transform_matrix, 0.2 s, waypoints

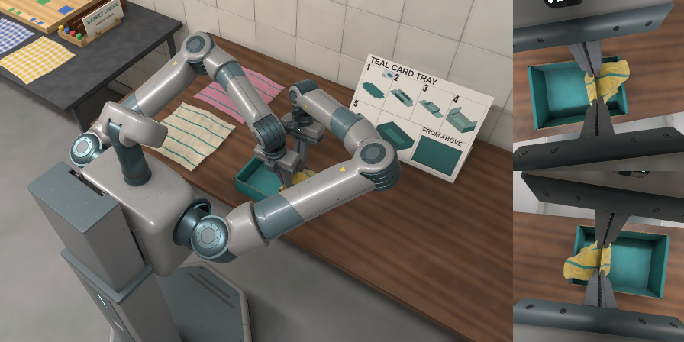R 490 -207 110, -18 -11 -98, -5 99 -10, 3. L 410 -211 111, 20 -9 -98, 5 -99 10, 3. Base. Camera -333 -737 1257, 48 42 -77, 62 -78 -4
right matrix: -0.982 -0.047 -0.184 0.490 -0.027 0.993 -0.112 -0.207 0.188 -0.105 -0.977 0.110; gripper: 0.003
left matrix: 0.978 0.053 0.199 0.410 0.072 -0.994 -0.088 -0.211 0.193 0.100 -0.976 0.111; gripper: 0.003
base: 0.000 0.000 0.000

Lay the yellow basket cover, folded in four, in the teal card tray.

right matrix: -0.983 -0.046 -0.177 0.489 -0.007 0.976 -0.219 -0.181 0.183 -0.214 -0.960 0.093; gripper: 0.000
left matrix: 0.978 0.052 0.202 0.409 0.093 -0.975 -0.202 -0.185 0.186 0.216 -0.959 0.093; gripper: 0.000
